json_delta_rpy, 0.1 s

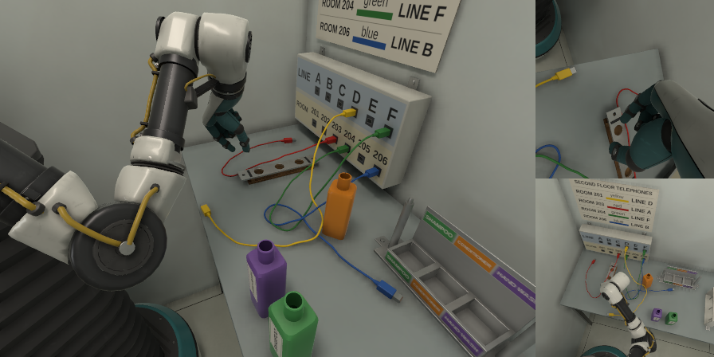R 422 -298 153, 28 -31 -91, 6 95 -31, 16, tips 15 25 124, 16 69 125, 6 44 74, -10 40 66, -21 39 60. Base. Camera 39 -631 442, 66 45 -60, 54 -84 -2

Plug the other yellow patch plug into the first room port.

{"arm": {"position": {"x": -2.6, "y": 0.5, "z": -0.8}, "rotation": {"roll": -0.4, "pitch": -0.2, "yaw": 4.2}}}
